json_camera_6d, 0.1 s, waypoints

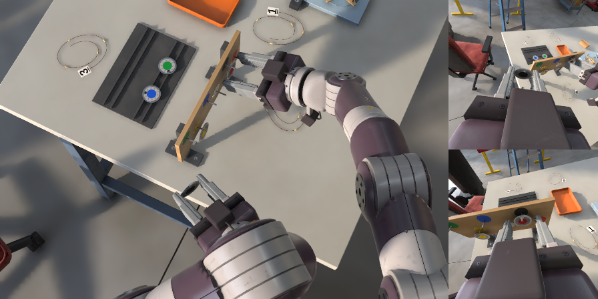R 26 -144 1269, -80 -24 56, 44 -85 27, 50. L -51 70 1102, -56 -51 65, 78 -60 20, 37. Base. Camera 2160, 0 -30 -95
{"right": {"position": [0.026, -0.144, 1.269], "rotation": [-0.412, -0.462, -0.785, 0.443, -0.855, 0.270], "gripper": 0.050}, "left": {"position": [-0.051, 0.070, 1.102], "rotation": [-0.290, -0.614, -0.734, 0.775, -0.601, 0.196], "gripper": 0.037}, "base": [0.000, 0.000, 0.000]}

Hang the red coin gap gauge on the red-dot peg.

{"right": {"position": [0.022, -0.146, 1.270], "rotation": [-0.421, -0.456, -0.784, 0.437, -0.859, 0.265], "gripper": 0.050}, "left": {"position": [-0.051, 0.070, 1.102], "rotation": [-0.294, -0.609, -0.737, 0.765, -0.612, 0.200], "gripper": 0.026}, "base": [0.000, 0.000, 0.000]}
